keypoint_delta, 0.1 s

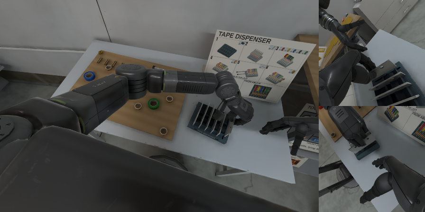R 443 534 140, -48 65 -58, -29 51 81, 96, tips 15 -12 123, 21 106 124, 4 106 125, -13 107 122, -28 104 102. L 318 565 236, 10 99 6, -89 6 46, 0, tips 15 -40 124, 23 -54 125, 6 -54 126, -10 -43 56, -22 -42 51. Base. Head 19 61. Camera 673, -1 88 48, 100 1 0

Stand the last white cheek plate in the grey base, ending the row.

R500500500499499500499499500t500500500i500500500m500500500r500500500l500500500 L497506500503500501503499501t501485494i498509496m499508496r500500500l500500500 B500500500
